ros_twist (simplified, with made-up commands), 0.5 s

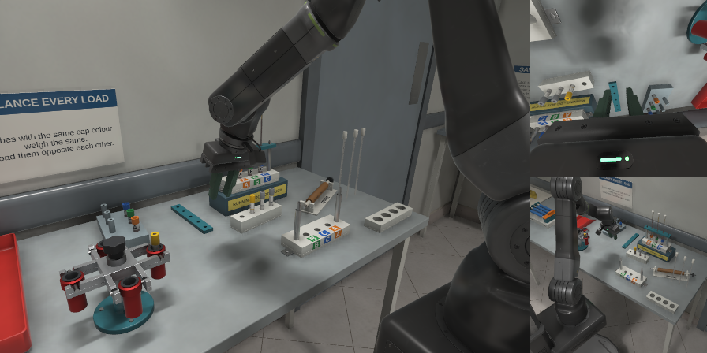R 545 230 147, 29 13 -95, -16 98 8, 27. Camera -81 495 443, 80 -49 -36, -51 -86 3

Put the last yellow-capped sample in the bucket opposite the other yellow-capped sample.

twist: {linear: {x: 0.069, y: -0.125, z: -0.023}, angular: {x: -0.05, y: 0.02, z: -0.72}}
gripper: {position: 0.027}
